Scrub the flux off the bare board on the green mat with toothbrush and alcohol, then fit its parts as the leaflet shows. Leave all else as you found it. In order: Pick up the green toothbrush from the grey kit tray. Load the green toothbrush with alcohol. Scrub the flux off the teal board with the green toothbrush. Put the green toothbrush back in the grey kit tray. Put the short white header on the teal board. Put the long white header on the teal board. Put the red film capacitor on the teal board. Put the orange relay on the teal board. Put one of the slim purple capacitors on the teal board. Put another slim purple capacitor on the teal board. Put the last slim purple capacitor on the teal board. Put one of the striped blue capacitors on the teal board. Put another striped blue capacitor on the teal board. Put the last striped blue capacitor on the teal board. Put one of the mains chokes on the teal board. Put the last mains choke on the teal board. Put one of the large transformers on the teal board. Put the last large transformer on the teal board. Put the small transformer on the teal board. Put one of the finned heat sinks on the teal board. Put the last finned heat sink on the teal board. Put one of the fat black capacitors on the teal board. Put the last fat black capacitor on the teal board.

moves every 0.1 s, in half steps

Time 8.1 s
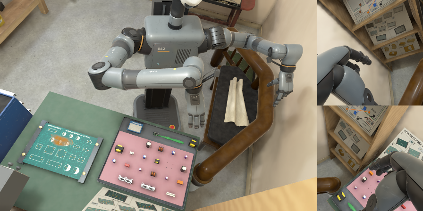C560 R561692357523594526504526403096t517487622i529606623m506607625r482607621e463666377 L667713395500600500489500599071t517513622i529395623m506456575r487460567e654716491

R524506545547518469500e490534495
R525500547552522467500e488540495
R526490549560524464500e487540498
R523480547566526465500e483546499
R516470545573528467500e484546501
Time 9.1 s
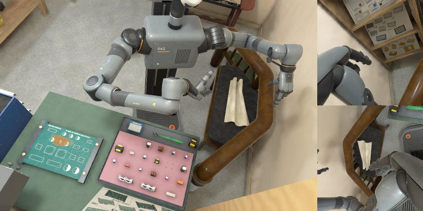C560 R569672382577492564510599500096t517487622i529606623m506607625r482607621e455688378 L667713395500600500489500599071t517513622i529395623m506456575r487460567e654716491

R471434522589504489500e479540513
R465430509591500488500e478538515
R458430494596498491500e476540518
R453432477599496494500e477542520
R450438459599492496500e477542522
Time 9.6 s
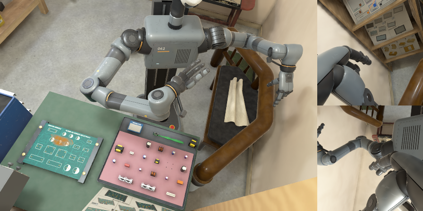C560 R559652379575442532516563576096t517487622i529606623m506607625r482607621e448698382 L667713395500600500489500599071t517513622i529395623m506456575r487460567e654716491

R447450445599488496500e478542524
R446460433601484496500e475540527
R444474421601480496500e479538526
R443488411603476495500e479538527
R443506405603474493500e475536533
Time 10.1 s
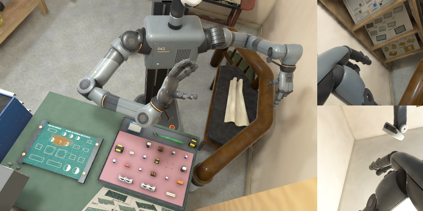C560 R544644357572433482499474596096t517487622i529606623m506607625r482607621e442708389 L667713395500600500489500599071t517513622i529395623m506456575r487460567e654716491

R445524404600470490500e477534532
R449540405597470489500e479532534
R458554404595470489500e479530534
R469570407594474492500e479526534
R486586414594478498500
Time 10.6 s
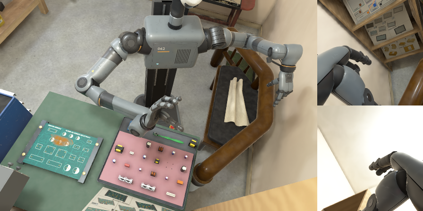C560 R533659330577459452475410536096t517487622i529606623m506607625r482607621e436715398 L667713395500600500489500599071t517513622i529395623m506456575r487460567e654716491

R503600428592478507500
R518610450588474514500
R523614474583470518500e479514534
R521612493575468518500e481512533
R513606507570468516500e479506534
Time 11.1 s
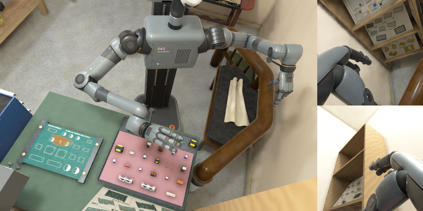C560 R538690321592506461488410457096t517487622i529606623m506607625r482607621e431720407 L667713395500600500489500599071t517513622i529395623m506456575r487460567e654716491

R500596513566468515500e478498530
R488588516562470512500e475494529
R479578519557474509500e477488526
R476568522553474509500e477486526
R474558525550476507500
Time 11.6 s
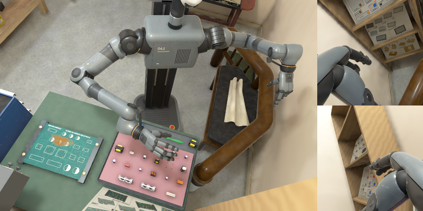C560 R534712328596526496511446416096t517487622i529606623m506607625r482607621e426719414 L667713395500600500489500599071t517513622i529395623m506456575r487460567e654716491

R475546529545480505500
R475536529540482502500
R478530530536482501500
R481522527532484501500
R484516524525486500500
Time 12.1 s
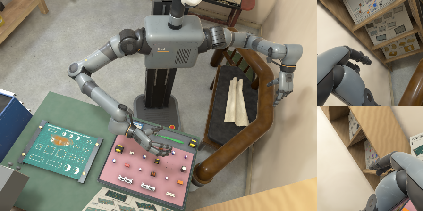C560 R528721336595524521526478406096t517487622i529606623m506607625r482607621e422718420 L667713395500600500489500599071t517513622i529395623m506456575r487460567e654716491

R488512521521490502500e492488507
R488508516517492501500e491486505
R492504513511494501500e495492504
R496502508506496500500e499498503
hold
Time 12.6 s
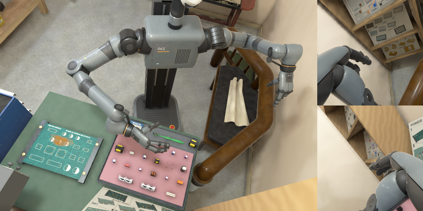C560 R526722340593521529532489406096t517487622i529606623m506607625r482607621e421716421 L667713395500600500489500599071t517513622i529395623m506456575r487460567e654716491

hold
hold
R493504498501498491500t500501501i500499501m500498500r500498500 L479506486t500498500i499505501
R486508496503496482500t500507502i499493501m500493500r501493500 L457512469500502500500t500493502i499512502
R479518494502494474500t500511501i499489501m500488500r501488500 L435518453500504500500t500488502i499516498
R476526491503494470500t500514501i499486500m500488500r501488500 L421522443500504500500t500487501i499513495
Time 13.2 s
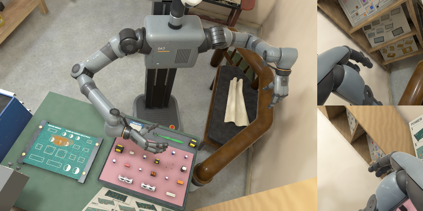C560 R523724340594510532533487406089t517494624i528598625m506600625r483599621e425725424 L659715389500600501491499600059t517507623i528408625m506456575r487460567e656714489

R479532492505494469500t500512500i499488500m500488500r501488500 L416524440500504500500i499511488
R482532495504496474500t500512500i499488500m500488500r501488500 L416524438i499511487
R486528496502496480500t500513500i499487500m500488500r501488500 L416524440498504501500t500497495i499511490
R491522497502496487500t500513500i499488500m500488500r501488500 L415524443t500492490i499510496e527446452
R495512497502498493500t500510500i500495500m500489500r501490500 L413524443498504501500t500488485
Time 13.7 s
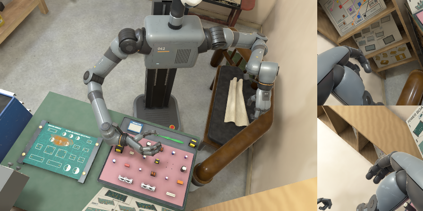C560 R519731338593489535533482407048t517514624i526577625m506580625r485580621e435740427 L636722373500600501494499600035t517493620i526427609m506456575r487460567e663703478

Rt500502500i500496500m500495500r500495500 L411524444498504501500t500489488i500505500
Rt500502500m500497500r500497500 L414522452498504501500t500490493i500503500
R500500500 L417522457498504501500t500491498i500502500
Rt500511498i500494499m500496499 L430518465t500495500e499402442
Rt500502500i500499500m500499500 L452512475t500498500e498462453
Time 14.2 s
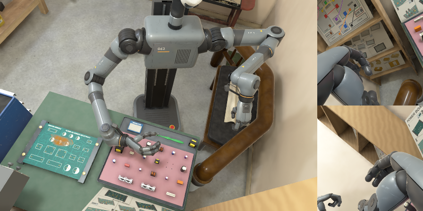C560 R519731338593488535533483407035t517521623i526572624m506573624r485573621e436740427 L614729361501600501497499600017t517477608i526432609m506456575r487460567e665678460

Rt500508498i500495499m500497499 L460510479499502503500t500498500
Rt500496501i500502501m500501501 L459512482t500501499i500502499
L454514481498502501500t500499500i500501500
L433518475498504501500t500498499i500502499m500500499
Rm500501500 L411522471t501494499i500505499m500500497r500500497
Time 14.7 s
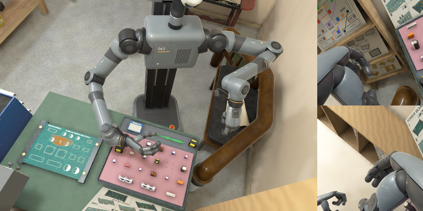C560 R519731338593488536533483407035t517521624i526572625m506573625r485573621e436740427 L601732356500600501499499600014t517475607i526434609m506456575r487460567e665693445

L399526471500504500500t500499500i500500501m500501500r500501500
L398528475500504500500i500497501m500500501r500500501
L397528480498506501500
L398530484
L400536487500504500500
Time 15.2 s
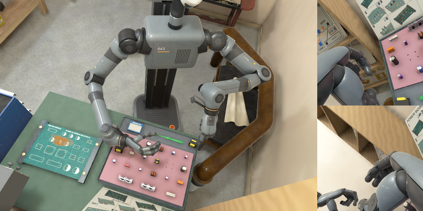C560 R519731338593488536533483407036t517521624i526572625m506573625r485573621e436740427 L573740349500600500503500600013t518474607i526433609m506456575r487460567e651711419

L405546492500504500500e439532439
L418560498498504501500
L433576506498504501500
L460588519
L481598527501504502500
